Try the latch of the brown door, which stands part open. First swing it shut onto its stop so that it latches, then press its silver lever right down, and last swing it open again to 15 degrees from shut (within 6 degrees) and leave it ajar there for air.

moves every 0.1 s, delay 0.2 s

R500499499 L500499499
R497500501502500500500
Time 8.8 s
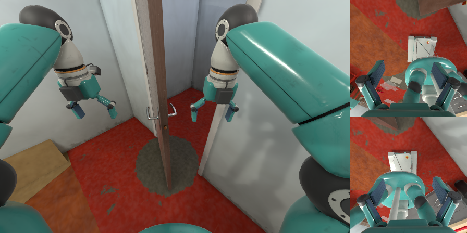C540 R529563319500600500600500500096e555540262 L437564323500600500600500500096e432541261

R493501504504499501500
R487504508508498501500
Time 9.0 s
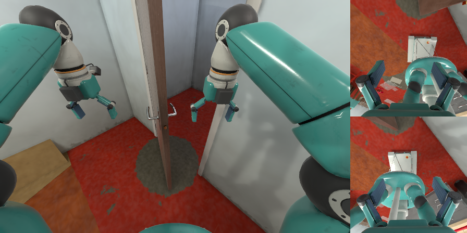C540 R528564320500600501600500500096e555540262 L437564323500600500600500500096e432541261

R480508513513497502500
R474510516516496502500
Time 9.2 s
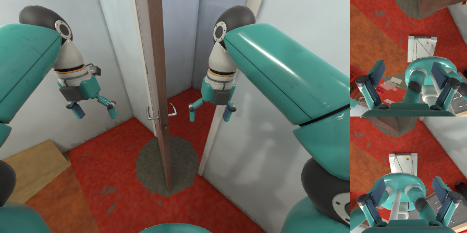C540 R525565322499600508600501502096e555539261 L437564323500600500600500500096e432541261

R472510518517495502500
R472510519518495502500
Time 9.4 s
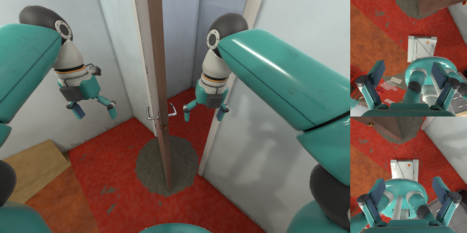C540 R520567325498598517600502504096e555538258 L437564323500600500600500500096e432541261

R472510519518496503500
R472510519518496503500
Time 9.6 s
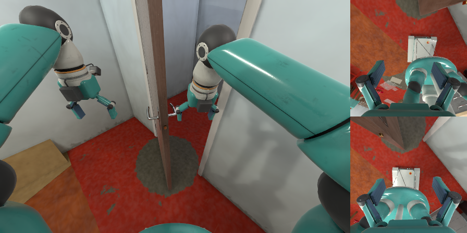C540 R513570330495594532600502509096e555537256 L437564323500600500600500500096e432541261

R473510520518495503494
R473510522518495503500
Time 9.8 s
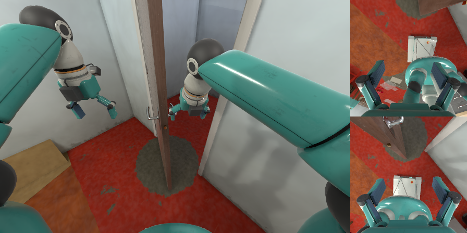C540 R509572333493591541599503511096e555537254 L437564323500600500600500500096e432541261

R474509523518496503489
R475508523518496503500
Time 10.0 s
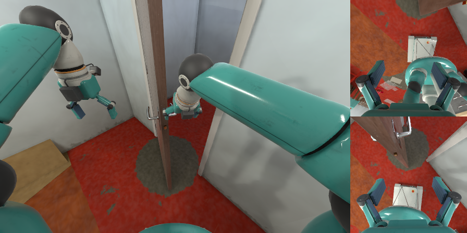C540 R503575338490585552599503515091e555537254 L437564323500600500600500500096e432541261

R476507524518495503495
R479506525517496503500
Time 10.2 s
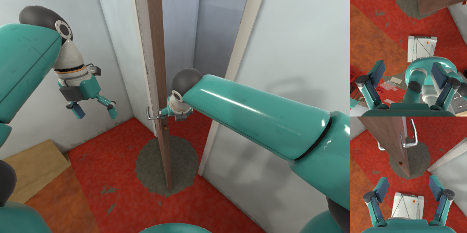C540 R498577343487577562598502518085e554537254 L437564323500600500600500500096e432541261

R483505525515496502494
R485504524512497502500
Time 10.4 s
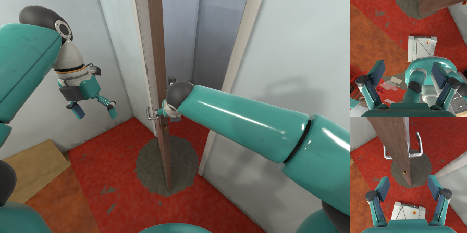C540 R493578349483569571598502522080e553537256 L437564323500600500600500500096e432541261

R487504524510497502497
R490503524506498501500
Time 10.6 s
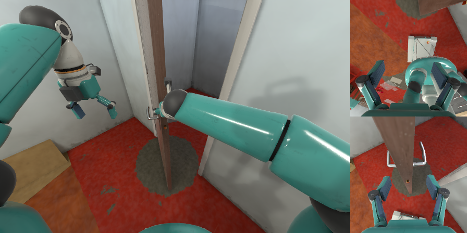C540 R490580354481562576597501524075e551538258 L437564323500600500600500500096e432541261

R493502522503500500500
R495500519
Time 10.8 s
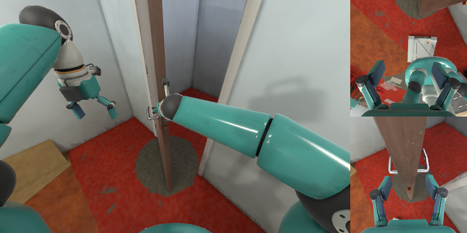C540 R487581359479558578597500526073e549539261 L437564323500600500600500500096e432541261

R496500515
R498499509
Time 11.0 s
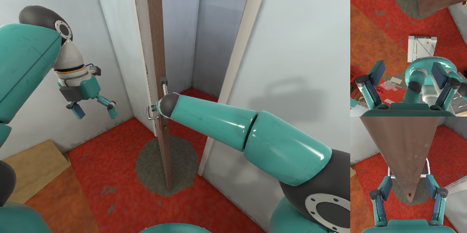C540 R486581363479558579597500525073e546541264 L437564323500600500600500500096e432541261

hold
R500499500
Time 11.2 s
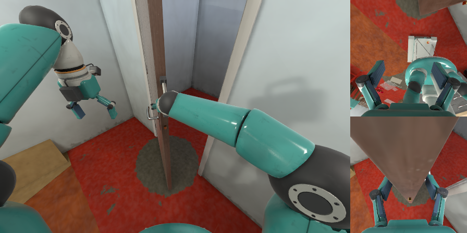C540 R485581365479558579597500525073e545541266 L437564323500600500600500500096e432541261

hold
hold
hold
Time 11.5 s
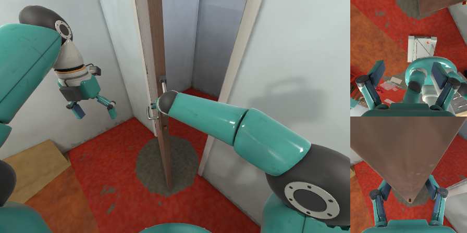C540 R485581366479557579597500525073e545542266 L437564323500600500600500500096e432541261

R500498499
R500497499
R500497499
hold
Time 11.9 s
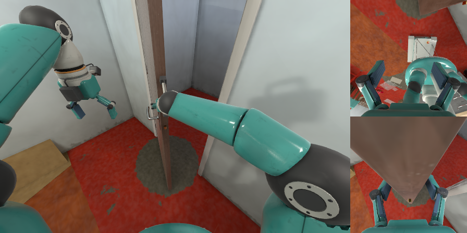C540 R485581366479557579597500525073e545541266 L437564323500600500600500500096e432541261

hold
R500498499500500500460
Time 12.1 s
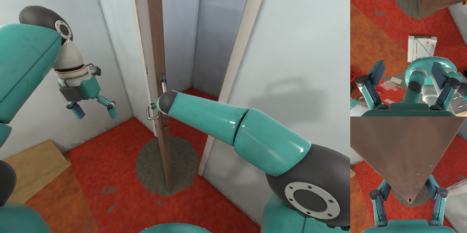C540 R485581366479557579597500525073e545541266 L437564323500600500600500500096e432541261

hold
hold
hold
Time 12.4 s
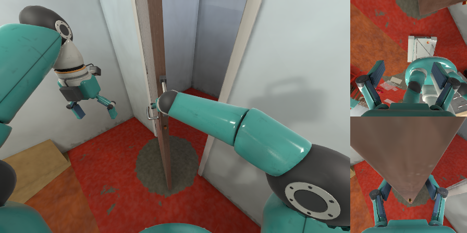C540 R485581365479557579597500525066e545541266 L437564323500600500600500500096e432541261

R500499500
hold
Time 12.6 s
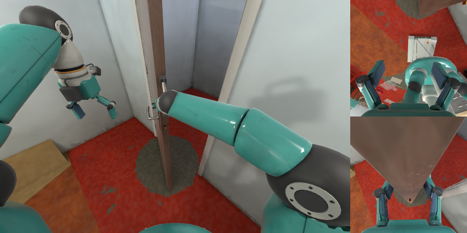C540 R485581365479557579597500525048e545541266 L437564323500600500600500500096e432541261

hold
hold
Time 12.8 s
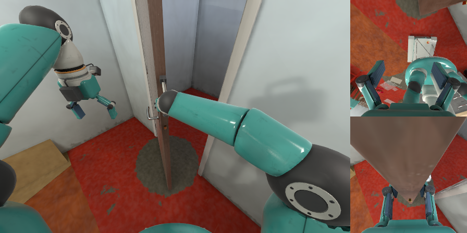C540 R485581365479557579597500526040e545541266 L437564323500600500600500500096e432541261

R501499500
R504499501500499500490
R510499503500498500500
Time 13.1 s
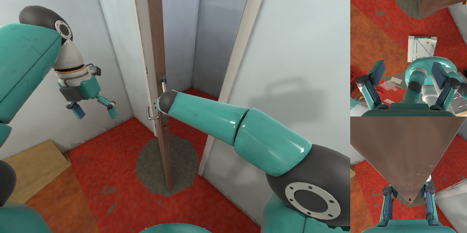C540 R486581366479557579597500526040e545541266 L437564323500600500600500500096e432541261

R518499505500497500500
R526499508500496500500
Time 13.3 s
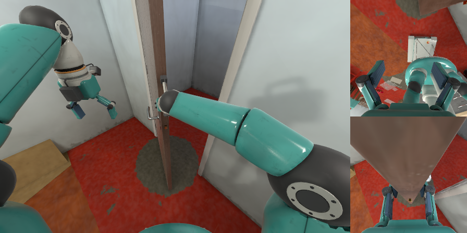C540 R487581366478557579596500527040e547541266 L437564323500600500600500500096e433541261

R534499512500495500500
R540499515500494500500
